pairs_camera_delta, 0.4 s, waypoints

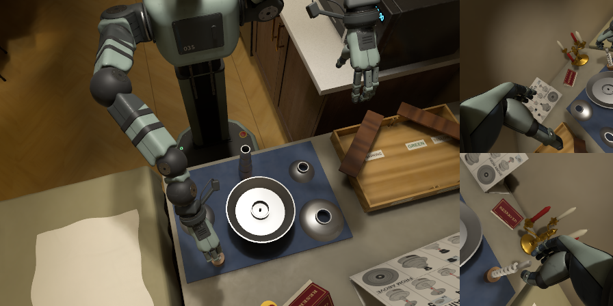R -48 241 865, 4 47 88, 47 77 -43, 33, tips 13 19 104, 18 63 105, 3 66 105, -10 67 102. L 256 -156 700, 4 47 88, -23 -85 47, 81, tips 13 10 103, 18 -89 104, 3 -89 105, -11 -90 102. Base. Camera 1113, -4 -47 -88

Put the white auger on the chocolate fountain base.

R: position x=+4 y=+29 z=+47 rotation rx=+0.1 ry=+0.1 rz=+0.1 grip=+7 thumb thumb_x=-1 thumb_y=-5 thumb_z=+0 index index_x=+0 index_y=+2 index_z=+0 middle middle_x=+0 middle_y=-1 middle_z=+0 ring ring_x=+0 ring_y=+0 ring_z=+0 | L: position x=+0 y=+0 z=+0 | base forward=+0 left=+0 turn_left=+0.0
